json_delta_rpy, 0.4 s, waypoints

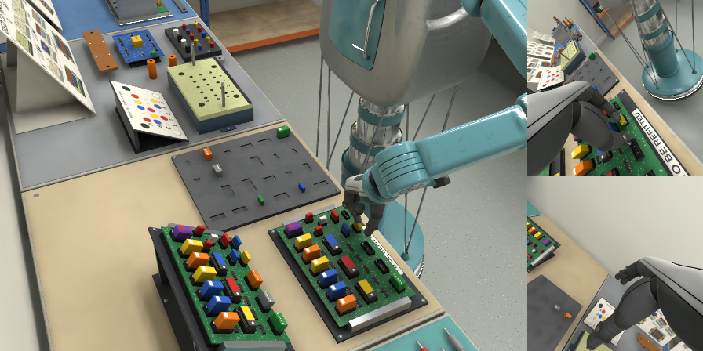R 465 67 394, 0 0 -100, 100 0 0, 96, tips 15 -12 123, 21 106 124, 4 106 125. L 341 408 49, 1 12 -99, -1 99 12, 12, tips 15 -26 124, 16 -61 122, 7 -44 74. Base. Camera 806 944 780, -32 -67 -67, -91 42 1

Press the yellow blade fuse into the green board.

{"right": {"position": {"x": 2.3, "y": 3.0, "z": -0.6}, "rotation": {"roll": -0.2, "pitch": 0.1, "yaw": 0.0}}, "left": {"position": {"x": -0.9, "y": 5.9, "z": -21.7}, "rotation": {"roll": -7.1, "pitch": 0.2, "yaw": 0.1}, "grip": 0.18, "thumb": {"thumb_x": 0.2, "thumb_y": 0.1, "thumb_z": 0.0}, "index": {"index_x": -1.9, "index_y": -12.5, "index_z": 4.8}, "middle": {"middle_x": 0.0, "middle_y": -0.1, "middle_z": 0.3}}, "base": {"forward": 0.2, "left": 0.3, "turn_left": 0.0}}
